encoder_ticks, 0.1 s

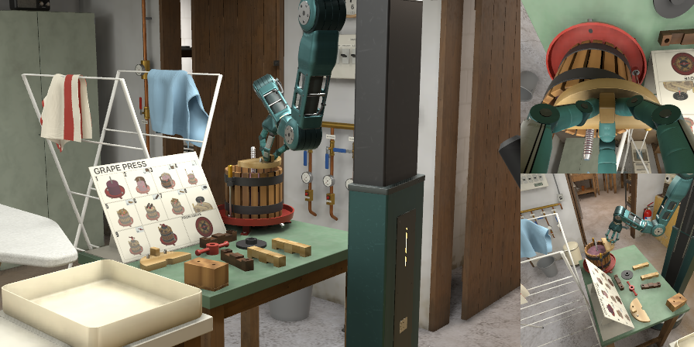R joints 29 10 114 -36 -109 -87, 410 -238 260, 37 -10 -93, 64 75 18, 14, tips 0 -16 151, 13 8 151, -12 7 151. Torso joints 842. Base. Camera -900 1703 621, 56 -81 -18, -82 -57 0
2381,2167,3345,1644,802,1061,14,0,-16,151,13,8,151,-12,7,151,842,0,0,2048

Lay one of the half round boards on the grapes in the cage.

2419,2256,3220,1664,844,1005,1,1,-3,145,0,-5,141,-1,-1,144,842,0,0,2048
